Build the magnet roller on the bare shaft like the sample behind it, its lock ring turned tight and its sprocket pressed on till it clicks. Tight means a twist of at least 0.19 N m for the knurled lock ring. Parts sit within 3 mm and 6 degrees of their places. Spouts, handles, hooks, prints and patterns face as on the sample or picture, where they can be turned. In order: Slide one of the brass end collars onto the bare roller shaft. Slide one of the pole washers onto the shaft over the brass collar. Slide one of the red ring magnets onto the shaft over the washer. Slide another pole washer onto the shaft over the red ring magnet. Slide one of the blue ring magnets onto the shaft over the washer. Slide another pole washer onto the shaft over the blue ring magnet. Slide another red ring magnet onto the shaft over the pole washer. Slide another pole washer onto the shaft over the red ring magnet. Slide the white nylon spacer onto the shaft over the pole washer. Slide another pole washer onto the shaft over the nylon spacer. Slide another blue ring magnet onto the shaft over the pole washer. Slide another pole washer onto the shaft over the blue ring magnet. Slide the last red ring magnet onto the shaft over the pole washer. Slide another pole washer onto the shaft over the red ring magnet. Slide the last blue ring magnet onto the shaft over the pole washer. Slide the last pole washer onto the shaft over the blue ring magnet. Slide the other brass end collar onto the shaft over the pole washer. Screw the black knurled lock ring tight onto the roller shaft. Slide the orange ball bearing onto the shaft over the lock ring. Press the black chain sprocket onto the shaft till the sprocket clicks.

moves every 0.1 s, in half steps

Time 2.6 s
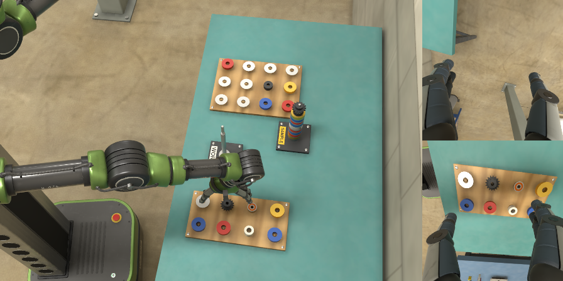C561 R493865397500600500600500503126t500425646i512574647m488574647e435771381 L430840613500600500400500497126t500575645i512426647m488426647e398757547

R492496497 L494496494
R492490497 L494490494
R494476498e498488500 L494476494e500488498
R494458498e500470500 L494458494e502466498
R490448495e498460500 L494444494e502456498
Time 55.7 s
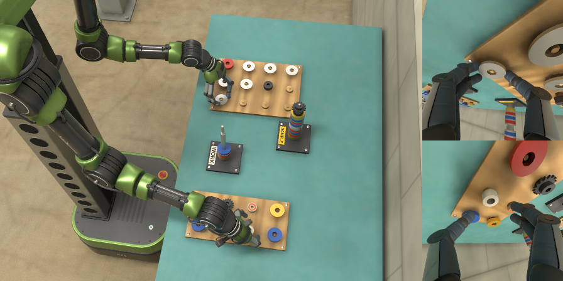C561 R511888381530588536443486581062t500460646i512539647m488539647e406825409 L491899514518588456581512558039t500529646i512470647m488474646e382828529

Lt500483494i500515496m500510497
L498498502t500478492i500519494m500515495
L500486500t500481493
L500472500t500483495i500521494m500511497
L498454496i500523494m500511497
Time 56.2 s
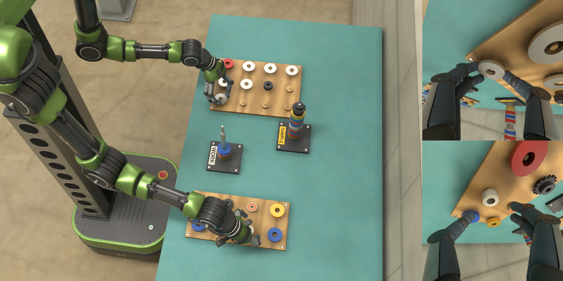C561 R511888381530588536443486581062t500460646i512539647m488539647e406825409 L491897514518588456581512558033t500525644i512470647m488478645e382828529

L499440492t500483495
L500418480t500481494i500524493m500512496
L500402468t500480494m500513496
L500394454
L499392442t500480493
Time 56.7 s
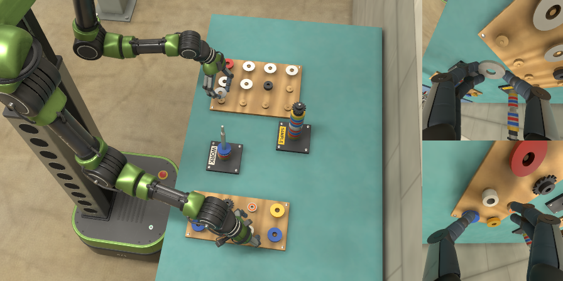C561 R511888381530588536443486581062t500460646i512539647m488539647e406825409 L491882510519588456581512558033t500525644i512470647m488479645e380827531

L499396430
L500400422
L501408414
L501412408
L502418402
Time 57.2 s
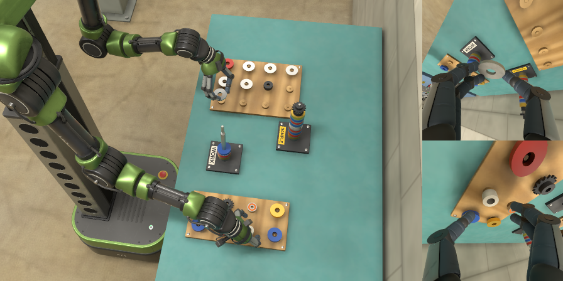C561 R511888381530588536443486581062t500460646i512539647m488539647e406825409 L492858491519588456581512558033t500525644i512470647m488479646e388829533

L502424398
L500434394
L501442390
L501456390
L500468396
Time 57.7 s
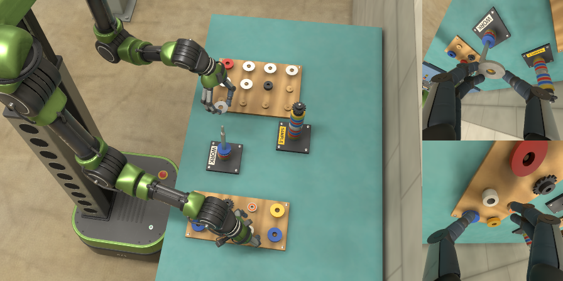C561 R511888381530588536443486581062t500460646i512539647m488539647e406825409 L492845470519588456581512558033t500525644i512470647m488479646e403829527

L501482412
L499492432
L499498460
hold
hold
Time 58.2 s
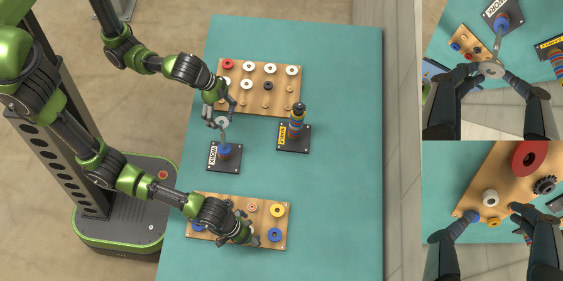C561 R511888380530588536443486581062t500460646i512539647m488539647e406825409 L493843454518588456581512558033t500525644i512470647m488479646e410828520

L498498502
hold
L498500502498502500500t500481494i500525492m500513495
L500512502496502504500
L502526502494500506500
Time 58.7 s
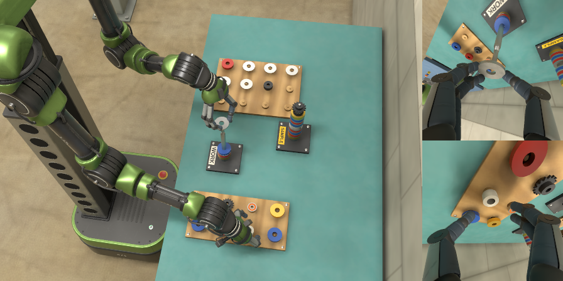C561 R511888380530588536443486581062t500460646i512539647m488539647e406825409 L493844454517587454581514557033t500525644i512470647m488479646e409828520

L502540502
L500548502
L498556502
L498560502
L498564502500500500500
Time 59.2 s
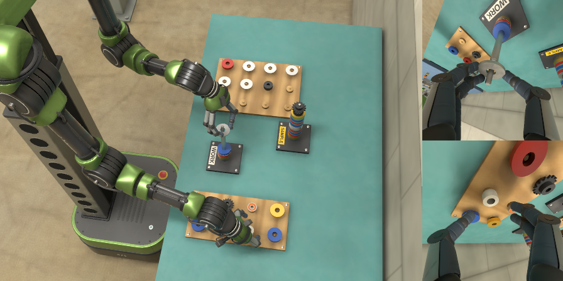C561 R511888381530588536443486581062t500460646i512539647m488539647e406825409 L493854454516587453581516557033t500525644i512470647m488479646e407829523

L498570502
L498586502
L498598502
L498598502
L496588504
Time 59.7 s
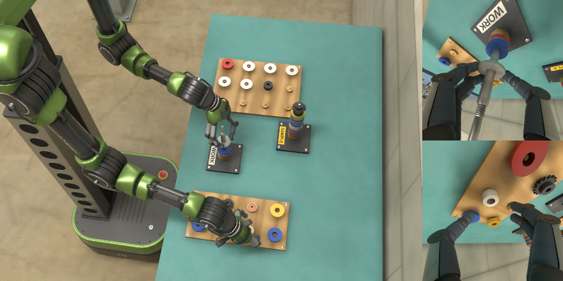C561 R511888381530588536443486581062t500460646i512539647m488539647e406825409 L493875454516587453581516557033t500525644i512470647m488479646e404829525

L496568504
L498550502
L498532502
L498520502
L498510502
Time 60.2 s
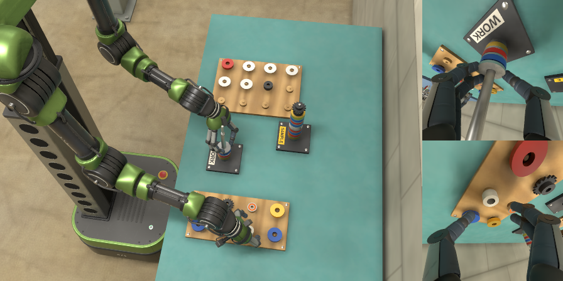C561 R511888381530588536443486581062t500460646i512539647m488539647e406825409 L493884454516587453581516557033t500525644i512470647m488479645e404829525

hold
hold
hold
Lt500491498i500513497m500507498
L498500504t500499500i500501500m500499500
L496500504t500501500i500499500m500498500
